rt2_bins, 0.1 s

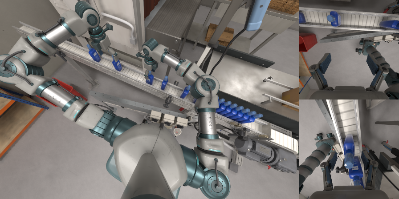R 445 203 213, -1 0 -100, 98 -18 -1, 69. L 364 432 344, 0 0 -100, 0 -100 0, 96. Base. Head 25 69. Camera 64 30 806, 32 15 -93, 42 -91 0

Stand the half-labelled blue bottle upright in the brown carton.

0 128 128 121 128 128 128 72 128 128 128 128 128 128 0 128 128 128 128 128
